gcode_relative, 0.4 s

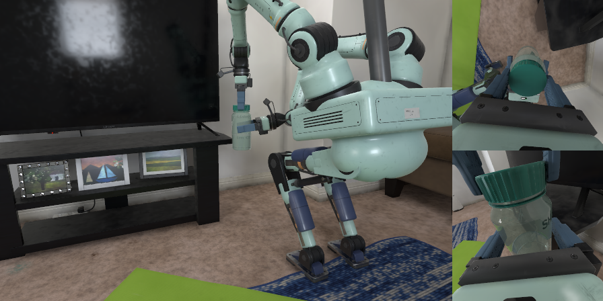R 362 194 477, 40 90 -17, 91 -41 0, 94. L 360 189 569, -1 0 -100, 89 -46 -1, 71. Camera -752 707 670, 90 -36 -23, -38 -93 -1

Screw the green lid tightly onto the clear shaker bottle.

T1 G91 G1 X-22.3 Y-56.6 Z9.2 A-0.6 B0.0 C0.0 S94.0
T2 G91 G1 X-3.7 Y2.0 Z-1.7 A0.0 B0.0 C0.5 S60.7
